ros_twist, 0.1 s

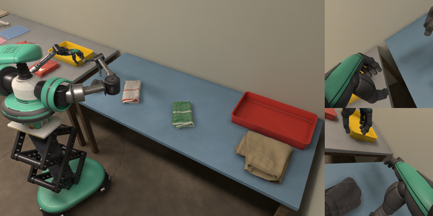R 587 -94 166, 9 11 -99, 83 54 14, 96, tips 15 -35 107, 21 129 108, 4 130 109, -12 130 106, -31 125 84. L 637 120 174, 20 -12 -97, -97 14 -21, 45, tips 15 -17 124, 21 -77 126, 4 -76 125, -13 -77 121, -28 -79 109. Base. Camera -762 -1174 1296, 67 28 -68, 37 -93 -3

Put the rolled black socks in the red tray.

right_twist: {linear: {x: -0.037, y: 0.031, z: -0.011}, angular: {x: -0.08, y: 0.03, z: 0.62}}
right_gripper: {position: 0.096}
right_thumb: {thumb_x: 0.000, thumb_y: 0.000, thumb_z: 0.000}
right_index: {index_x: 0.000, index_y: 0.000, index_z: 0.000}
right_middle: {middle_x: 0.000, middle_y: 0.000, middle_z: 0.000}
right_ring: {ring_x: 0.000, ring_y: 0.000, ring_z: 0.000}
right_little: {little_x: 0.000, little_y: 0.000, little_z: 0.000}
left_twist: {linear: {x: 0.000, y: 0.000, z: 0.000}, angular: {x: 0.00, y: 0.00, z: 0.00}}
left_gripper: {position: 0.045}
left_thumb: {thumb_x: 0.000, thumb_y: 0.000, thumb_z: 0.000}
left_index: {index_x: 0.000, index_y: 0.000, index_z: 0.000}
left_middle: {middle_x: 0.000, middle_y: 0.000, middle_z: 0.000}
left_ring: {ring_x: 0.000, ring_y: 0.000, ring_z: 0.000}
left_little: {little_x: 0.000, little_y: 0.000, little_z: 0.000}
cmd_vel: {linear: {x: 0.000, y: 0.000}, angular: {z: 0.00}}
